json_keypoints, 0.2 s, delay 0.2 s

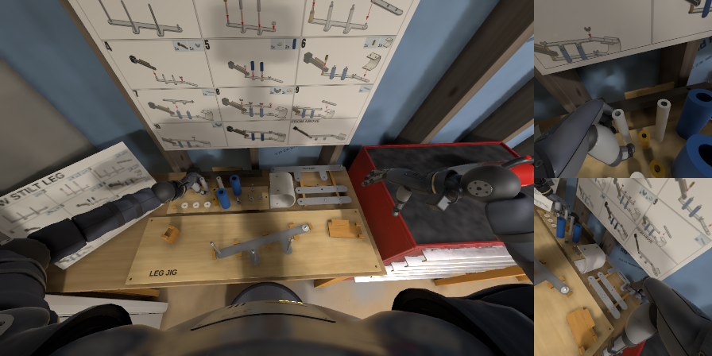R 385 -359 249, -1 9 -100, 91 42 3, 96, tips 15 -12 123, 21 106 124, 4 106 125, -13 107 122, -28 104 102. L 575 253 51, 11 -41 -90, -98 -18 -3, 19, tips 15 -23 125, 15 -71 126, 6 -43 74, -10 -40 66, -21 -39 60. Base. Camera 124 -3 720, 59 -3 -80, -4 -100 0
{"right": {"points": [385.6, -370.2, 368.8, 331.9, -383.6, 247.5, 437.1, -334.8, 251.1], "thumb": [15.0, -12.1, 123.1], "index": [21.1, 105.7, 124.2], "middle": [4.0, 106.4, 125.3], "ring": [-12.5, 106.7, 121.6], "little": [-28.2, 104.4, 102.2]}, "left": {"points": [561.7, 302.6, 160.0, 555.2, 249.5, 50.8, 593.8, 256.5, 52.1], "thumb": [14.9, -22.8, 124.5], "index": [15.5, -70.9, 125.7], "middle": [6.2, -43.3, 73.9], "ring": [-10.0, -40.2, 66.2], "little": [-21.0, -39.1, 59.6]}, "base": [0.0, 0.0, 0.000]}

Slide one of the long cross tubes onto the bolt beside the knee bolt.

{"right": {"thumb": [14.9, -12.0, 123.1], "index": [21.1, 105.6, 124.2], "middle": [3.9, 106.3, 125.3], "ring": [-12.6, 106.7, 121.6], "little": [-28.2, 104.3, 102.2]}, "left": {"points": [561.8, 302.7, 159.9, 560.2, 250.7, 50.8, 589.2, 256.0, 51.9], "thumb": [15.0, -29.5, 124.6], "index": [15.2, -63.2, 125.8], "middle": [6.3, -43.3, 73.8], "ring": [-10.1, -40.3, 66.3], "little": [-20.7, -39.1, 59.8]}}
